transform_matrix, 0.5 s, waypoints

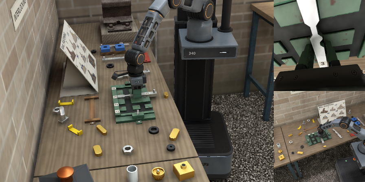R 494 -340 33, 0 0 -100, -99 -17 -1, 32. Base. Camera 1962 -240 874, -87 -6 -49, -4 100 -4
matrix: 0.169 -0.986 0.005 0.494 -0.986 -0.169 0.004 -0.340 -0.003 -0.005 -1.000 0.033; gripper: 0.032
base: 0.000 0.000 0.000

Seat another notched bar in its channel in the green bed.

matrix: 0.170 -0.986 0.004 0.478 -0.986 -0.170 0.005 -0.343 -0.004 -0.005 -1.000 0.087; gripper: 0.054
